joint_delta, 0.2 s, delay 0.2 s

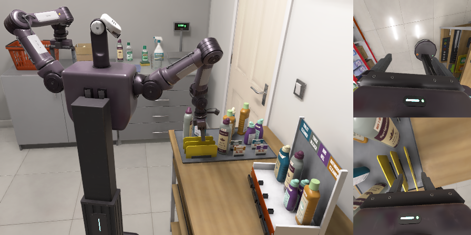R joints 2 129 -47 133 -38 -3 25, 243 -471 148, 1 -17 -99, -100 -5 0, 49. L joints -5 145 18 100 -84 55 115, 414 363 476, 0 -1 -100, 0 -100 1, 110. Torso joints 923. Base. Camera -1141 -445 959, 89 8 -45, 11 -99 3

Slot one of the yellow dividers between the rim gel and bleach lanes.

R500500501501499500501500 L498501499498500500498500 B500499499
